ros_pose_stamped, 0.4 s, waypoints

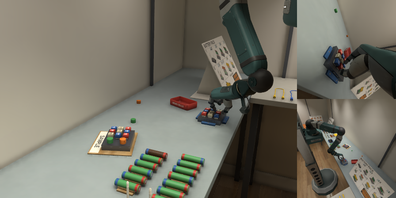R 329 -211 48, 11 -54 -84, 97 -12 21, 12, tips 15 28 124, 15 66 125, 6 44 74. Base. Camera 163 833 426, 39 -87 -31, -91 -41 1
pose: {position: {x: 0.3290, y: -0.2109, z: 0.0483}, orientation: {x: 0.738, y: 0.612, z: -0.133, w: 0.254}}
gripper: {position: 0.0115}
thumb: {thumb_x: 0.0150, thumb_y: 0.0282, thumb_z: 0.1242}
index: {index_x: 0.0153, index_y: 0.0658, index_z: 0.1253}
middle: {middle_x: 0.0065, middle_y: 0.0437, middle_z: 0.0738}
base: {forward: 0.0000, left: 0.0000, turn_left: 0.000}

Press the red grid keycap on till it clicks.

pose: {position: {x: 0.3383, y: -0.2160, z: 0.0581}, orientation: {x: 0.804, y: 0.562, z: -0.074, w: 0.180}}
gripper: {position: 0.0122}
thumb: {thumb_x: 0.0156, thumb_y: 0.0277, thumb_z: 0.1242}
index: {index_x: 0.0146, index_y: 0.0652, index_z: 0.1252}
middle: {middle_x: 0.0065, middle_y: 0.0437, middle_z: 0.0739}
